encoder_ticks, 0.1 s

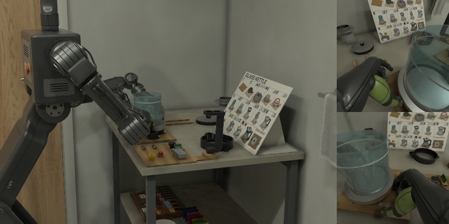R joints 38 15 -80 111 -4 -80 116, 401 100 53, 17 55 -81, 96 -29 0, 49, tips 17 4 125, 14 92 125, 6 44 75, -10 40 66, -21 39 59. L joints 23 30 -4 80 70 -75 -9, 517 245 51, -19 -54 -82, -95 32 1, 51, tips 13 -2 124, 16 -91 125, 6 -44 74, -10 -40 66, -21 -39 59. Torso joints 455. Base. Camera -295 -1799 623, 39 89 -24, 92 -40 0
2481,2214,1133,3312,1998,1139,3368,49,17,4,125,14,92,125,6,44,75,-10,40,66,-21,39,59,2312,2385,2002,2954,2849,1192,1941,51,13,-2,124,16,-91,125,6,-44,74,-10,-40,66,-21,-39,59,455,0,0,2048

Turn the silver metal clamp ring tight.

2436,2125,1099,3301,1908,1009,3430,47,15,4,125,15,88,125,6,44,75,-10,40,66,-21,39,60,2424,2347,1948,2815,2858,1169,1849,46,16,-6,124,15,-89,125,6,-44,74,-10,-40,66,-21,-39,59,455,0,0,2048
